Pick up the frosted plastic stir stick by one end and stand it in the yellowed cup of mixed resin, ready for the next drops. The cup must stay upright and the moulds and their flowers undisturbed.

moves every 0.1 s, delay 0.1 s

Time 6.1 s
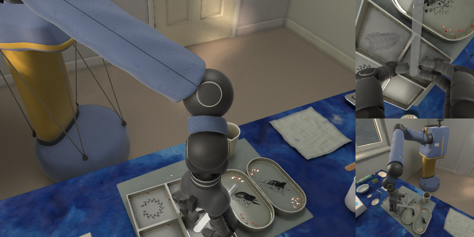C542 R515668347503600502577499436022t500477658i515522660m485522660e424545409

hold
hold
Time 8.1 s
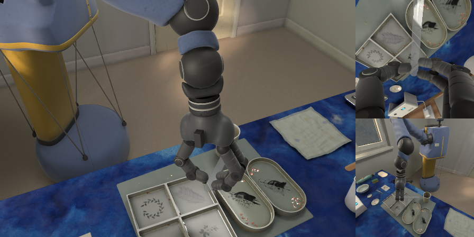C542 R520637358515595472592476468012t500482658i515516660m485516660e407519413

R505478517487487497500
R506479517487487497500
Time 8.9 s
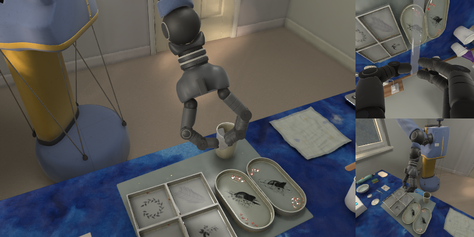C542 R526622370538576448592465517012t500482658i515516660m485516660e395506417

R506485517487487497500e490496500
R506486517487486496500e490497499
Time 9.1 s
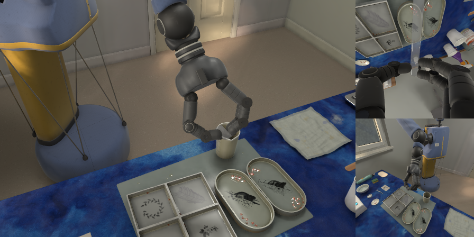C542 R528619374545570445589466529012t500482658i515516660m485516660e393505417

R507487517487486496500e490499498
R506488517487487497500e491502496
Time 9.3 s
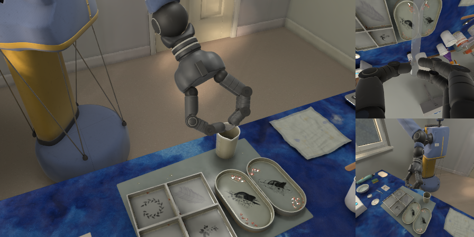C542 R530616377553564444585467541012t500482658i515516660m485516660e391503417

R506488518487487497500e491503495
R507488518487487496500e490504494
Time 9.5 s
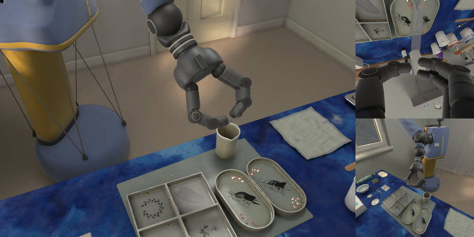C542 R531614381559557443580470552012t500482658i515516660m485516660e389503417

R507490519487486496500e490506493
R507491519487486497500e490508493
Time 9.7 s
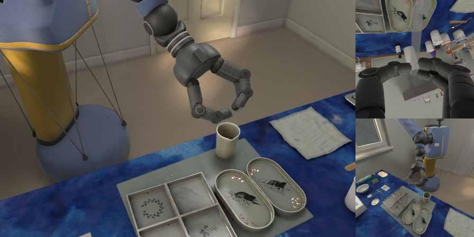C542 R533612385566550444573473563012t500482658i515516660m485516660e387503416

R507491519487486497500e490509492
R508492520487487496500e491510491
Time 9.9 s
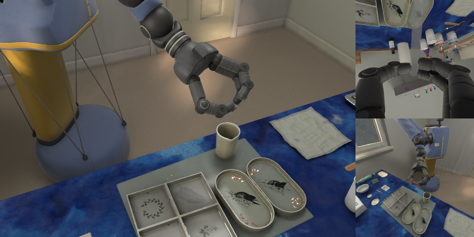C542 R535610388572544446566479572012t500482658i515516660m485516660e385504416

R509493521487486496500e494511491
R509495521487486496500
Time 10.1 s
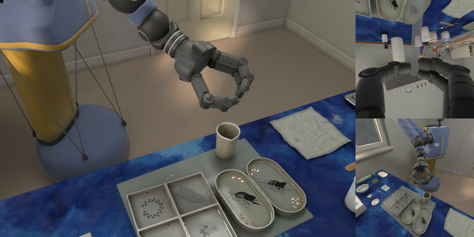C542 R537609393578536450558485580012t500482658i515516660m485516660e384505415

R510497523487486496500
R510500523488487497500
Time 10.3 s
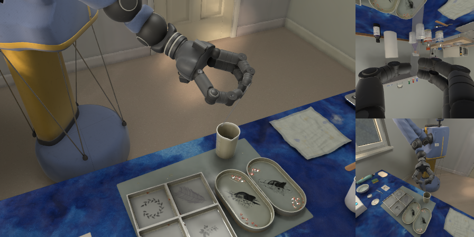C542 R540608398584530455550491586012t500482658i515516660m485516660e383507413

R510501521490490497500e509510495
R508501518493492498500e511508497
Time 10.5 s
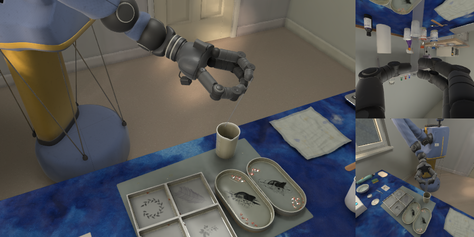C542 R542608402588525459543498590012t500482658i515516660m485516660e385508413

R504501512
R501499505499498499500
